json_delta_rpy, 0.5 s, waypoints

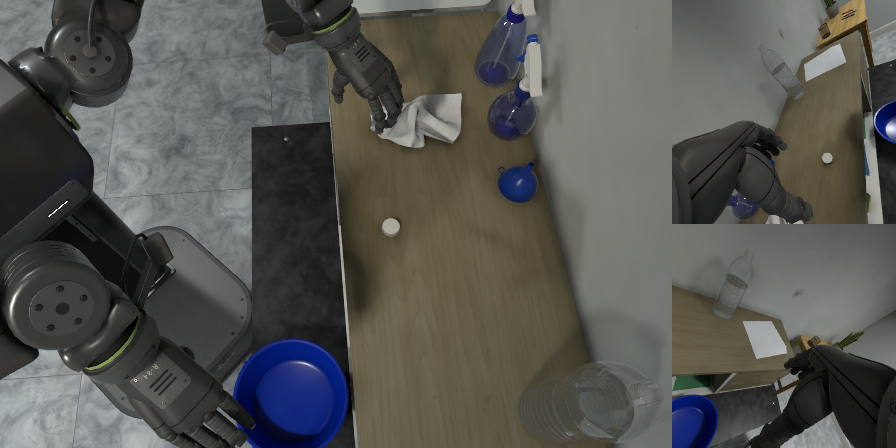R 472 34 626, 0 0 -100, 100 0 0, 81, tips 13 -10 103, 18 89 104, 3 90 105, -11 90 102, -24 88 86. L 333 440 554, 0 0 -100, -100 -2 0, 67, tips 13 1 105, 18 -78 106, 3 -79 105, -11 -79 102, -24 -80 89. Camera 613 83 1174, -28 29 -91, 75 66 -2

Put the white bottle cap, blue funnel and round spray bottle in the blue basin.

{"right": {"position": {"x": 0.9, "y": 0.4, "z": -0.4}}, "left": {"position": {"x": 75.9, "y": -15.6, "z": -111.8}, "rotation": {"roll": 0.3, "pitch": -0.1, "yaw": 6.5}, "grip": 0.54, "thumb": {"thumb_x": 0.1, "thumb_y": -19.2, "thumb_z": 0.1}, "index": {"index_x": 0.0, "index_y": 10.6, "index_z": 0.1}, "middle": {"middle_x": 0.0, "middle_y": 8.6, "middle_z": 0.1}, "ring": {"ring_x": 0.0, "ring_y": 7.1, "ring_z": 0.0}, "little": {"little_x": 1.0, "little_y": 7.0, "little_z": 2.4}}}
